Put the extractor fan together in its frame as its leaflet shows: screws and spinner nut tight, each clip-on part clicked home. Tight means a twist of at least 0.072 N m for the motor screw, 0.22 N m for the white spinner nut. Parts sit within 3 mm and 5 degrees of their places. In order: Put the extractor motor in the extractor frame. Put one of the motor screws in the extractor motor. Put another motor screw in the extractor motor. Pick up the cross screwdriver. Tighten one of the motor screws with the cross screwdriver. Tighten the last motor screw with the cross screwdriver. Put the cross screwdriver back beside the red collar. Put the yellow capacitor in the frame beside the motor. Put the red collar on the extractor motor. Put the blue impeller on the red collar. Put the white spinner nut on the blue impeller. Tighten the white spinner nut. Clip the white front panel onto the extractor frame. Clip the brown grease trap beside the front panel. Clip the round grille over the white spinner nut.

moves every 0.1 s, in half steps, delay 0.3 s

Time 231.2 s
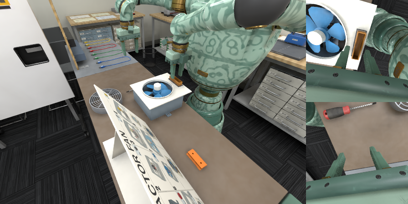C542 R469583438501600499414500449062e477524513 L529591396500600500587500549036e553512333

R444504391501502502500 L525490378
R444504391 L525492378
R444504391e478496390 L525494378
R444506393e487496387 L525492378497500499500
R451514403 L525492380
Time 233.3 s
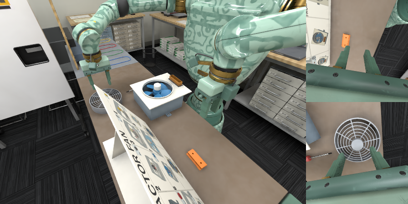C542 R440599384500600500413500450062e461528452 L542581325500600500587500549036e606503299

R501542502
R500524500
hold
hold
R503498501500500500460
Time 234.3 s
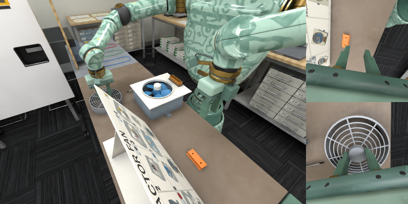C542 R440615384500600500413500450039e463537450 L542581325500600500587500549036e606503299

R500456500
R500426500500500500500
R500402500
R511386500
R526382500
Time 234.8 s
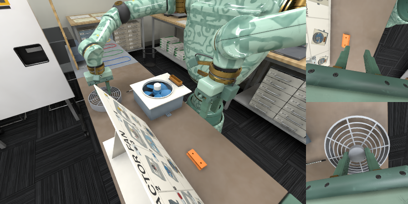C542 R440609384500600499413500450038e462535451 L542581325500600500587500549036e606503299

R558402500
R594438499
R618472500
R627488501501502497500
R630498502
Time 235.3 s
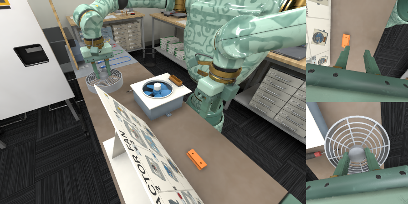C542 R448583384500600499413499450038e461521455 L542581325500600500587500549036e606503299

R629500500
R627500499
R618500500500502500500
R606502501
R589502501
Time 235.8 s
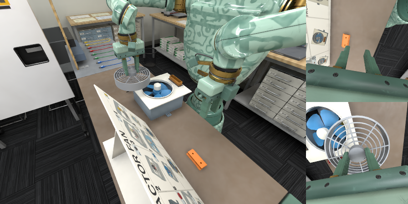C542 R480581384500600499413500451038e461519455 L542581325500600500587500549036e606503299

R567504501
R548506500
R528506500
R513502499
hold
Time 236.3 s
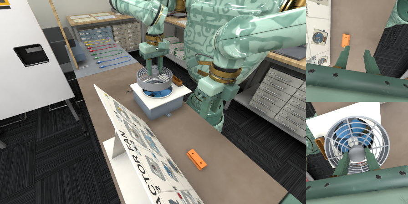C542 R503582384500600499412500452038e462521445 L542581325500600500587500549036e606503299

hold
R501502502
R499518503502498499500
R498536501
R498542501500498500500
R501538502
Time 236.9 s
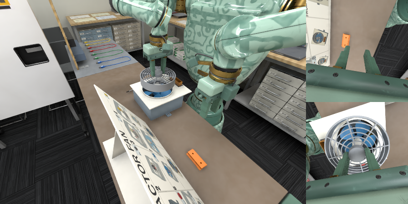C542 R506583384500600499412500452038e463522443 L542581325500600500587500549036e606503299

R501530502
R501522502
R500510500
hold
hold
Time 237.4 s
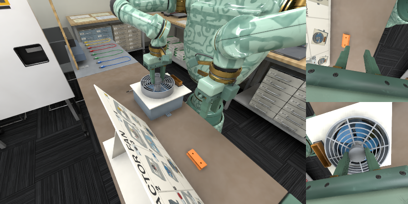C542 R505592384500600500413500451039e463528443 L542581325500600500587500549036e606503299

R501508502
R501512502
R501516502
R501520502
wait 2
R501510502
R501504502
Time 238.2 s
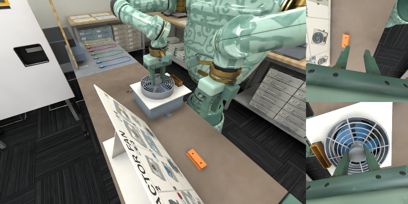C542 R505593384500600500413500451038e463528443 L542581325500600500587500549036e606503299

hold
R501502502
hold
hold
R501500502
R501498502
R501496502
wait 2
R501498502500500500500
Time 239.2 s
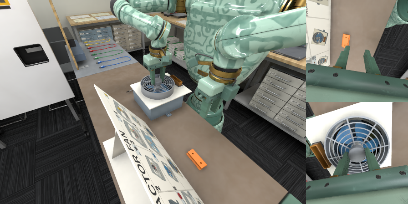C542 R505593384500600500413500451038e463528443 L542581325500600500587500549036e606503299

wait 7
R501498502500500500520
hold
hold
R500500500
R501494502
R497470508
R489448522502500499500
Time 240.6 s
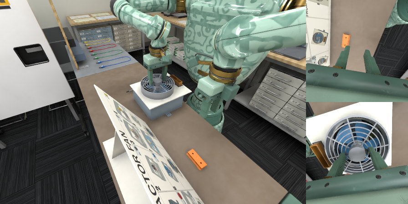C542 R505593384500600500413500451058e463528443 L542581325500600500587500549036e606503299

R473444552
R457456582
R445476604
R440492614
R437500618500500500500
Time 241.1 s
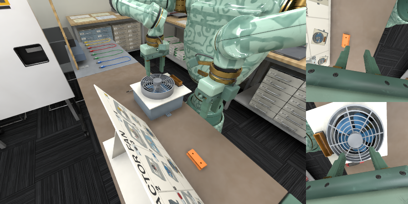C542 R501583391501600500413501451058e462523449 L542581324500600500587500549036e606503299

R437500618
R439500617
R441500612
R447502603
R454504590
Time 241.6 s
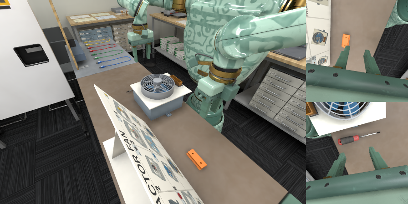C542 R485581420501600499413500451058e464520487 L542581325500600500587500549036e606503299

R464506571
R473508552502500499500
R483506528
R494502511
hold
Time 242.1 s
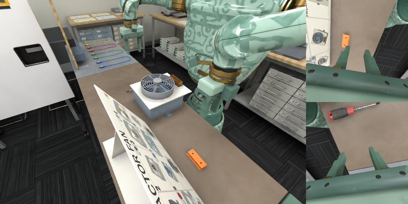C542 R473582443501600499413500451058e479524515 L542581325500600500587500549036e606503299

hold
hold
hold
hold
hold
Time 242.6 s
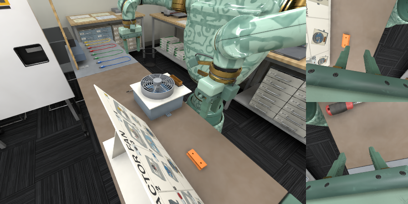C542 R472582445501600500413501451058e481524517 L542581325500600500587500549036e606503299

hold
hold
hold
hold
hold
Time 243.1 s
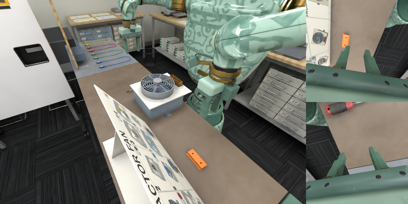C542 R472582445501600500413501451058e481524517 L542581325500600500587500549036e606503299

done
